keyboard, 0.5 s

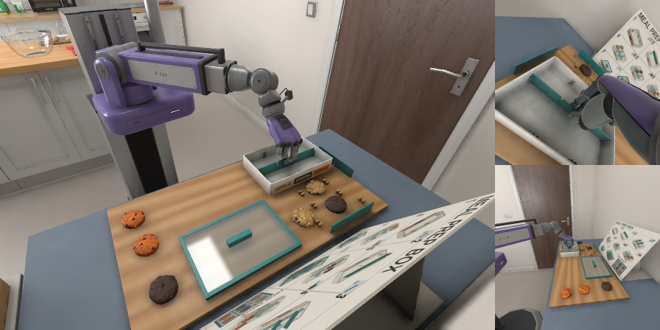R 118 461 602, -1 100 -1, 56 0 -83, 1, tips 14 39 123, 23 56 121, 5 55 124, -8 29 64, -17 31 56. Base. Camera 511, 0 63 78, 100 0 0

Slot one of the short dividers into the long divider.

> z14 thumb 0 -6 -1 index 0 8 2 middle 1 7 -1 ring 0 1 10 little -1 0 8
